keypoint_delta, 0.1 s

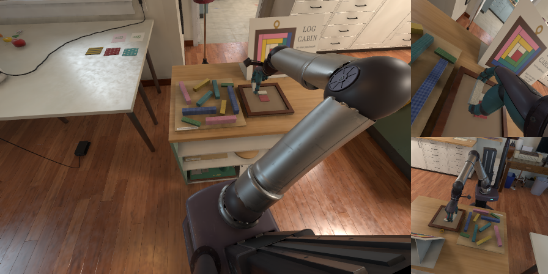R 255 485 636, 0 100 0, 8 0 100, 67, tips 15 6 124, 23 88 125, 6 88 125, -10 42 56, -22 42 51. Base. Camera 559, 0 83 55, 100 0 0

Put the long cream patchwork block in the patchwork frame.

R516518485511501517487500487t500514499i499494500m500494499r500500500l501499501
